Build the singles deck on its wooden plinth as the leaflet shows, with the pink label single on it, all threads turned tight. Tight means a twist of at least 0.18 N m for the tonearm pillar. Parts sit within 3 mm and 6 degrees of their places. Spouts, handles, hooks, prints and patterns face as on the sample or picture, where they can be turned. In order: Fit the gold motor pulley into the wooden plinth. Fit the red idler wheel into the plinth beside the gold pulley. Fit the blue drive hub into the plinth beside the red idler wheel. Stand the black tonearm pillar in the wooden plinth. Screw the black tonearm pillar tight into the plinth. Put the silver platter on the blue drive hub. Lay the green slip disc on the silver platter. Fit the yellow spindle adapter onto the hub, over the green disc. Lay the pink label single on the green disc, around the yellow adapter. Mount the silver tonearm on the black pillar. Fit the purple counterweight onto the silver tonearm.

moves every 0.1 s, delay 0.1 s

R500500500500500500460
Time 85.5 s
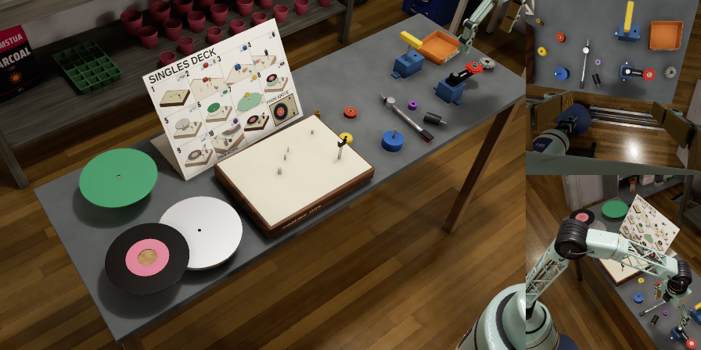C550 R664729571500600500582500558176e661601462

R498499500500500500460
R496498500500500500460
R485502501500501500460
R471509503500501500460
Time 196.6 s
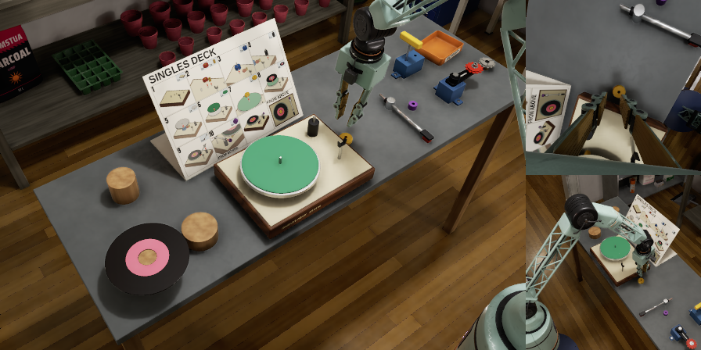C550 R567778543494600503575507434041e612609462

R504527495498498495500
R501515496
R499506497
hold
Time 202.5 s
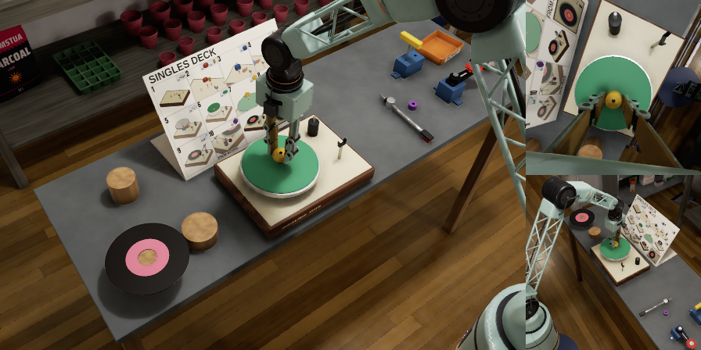C550 R514764493500600500577500436042e585606434

R500511500
R500510500
R500508500
R500505500
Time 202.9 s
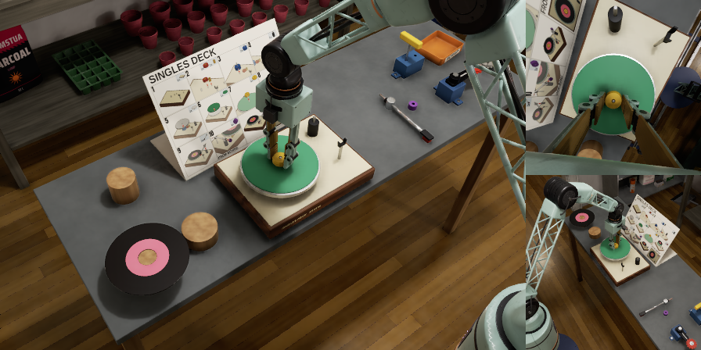C550 R514768493500600500577500436042e583607436

R500502500
hold
R500501500
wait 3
R500501500500500500514
hold
hold
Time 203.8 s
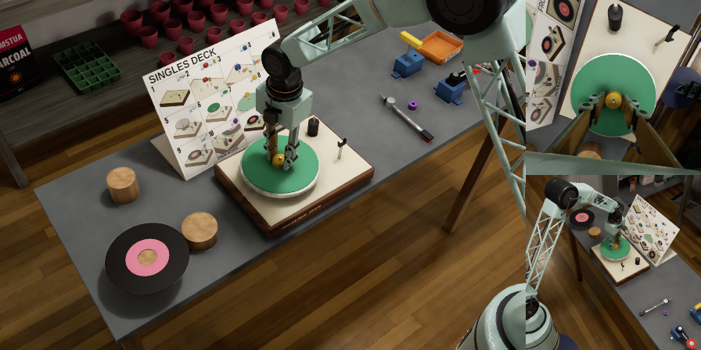C550 R514770493500600500577500436042e583608436

hold
hold
hold
hold
hold
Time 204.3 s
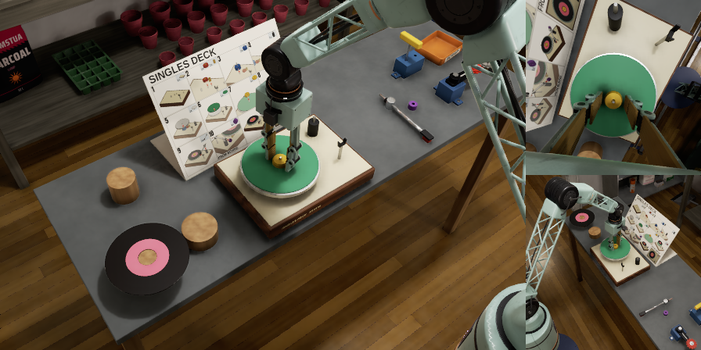C550 R514770493500600500577500436057e582608436

R500493499
R499485497501500501500
R493475488502500505500
R486472477503499509468
R479476465504499513500
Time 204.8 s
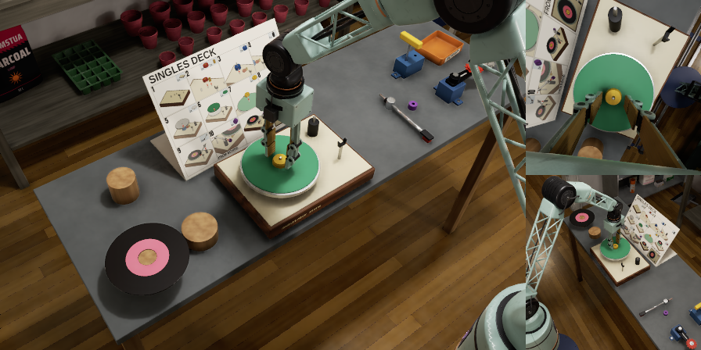C550 R513765491497600501577503436057e585604433

R474485456504500516500
R473494453504500517500
R472498451504500517500
R472501451504500516500
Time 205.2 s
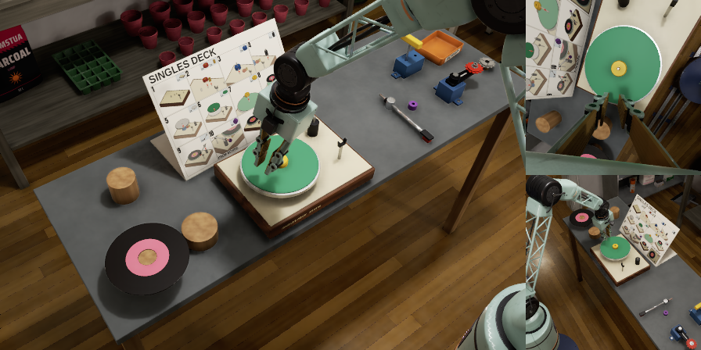C550 R503758475478597509575523437025e593595419

R471503452505500514500
R472504452505500513500
R472505451506500513500
R472506451507500512500
